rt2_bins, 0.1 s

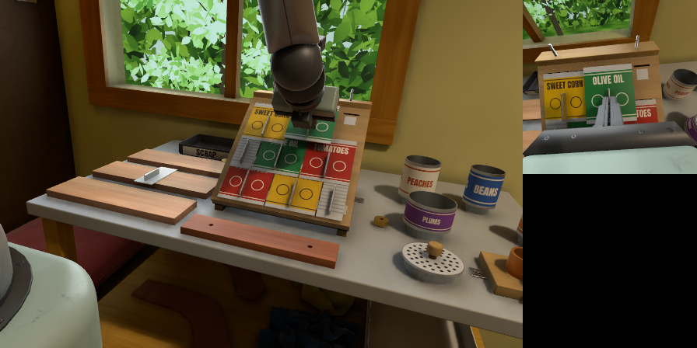R 668 -139 182, 84 1 -54, 0 -100 -1, 2. Base. Camera -46 -257 326, 90 27 -34, 31 -95 6

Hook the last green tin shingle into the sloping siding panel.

0 130 128 126 127 127 128 255 128 128 128
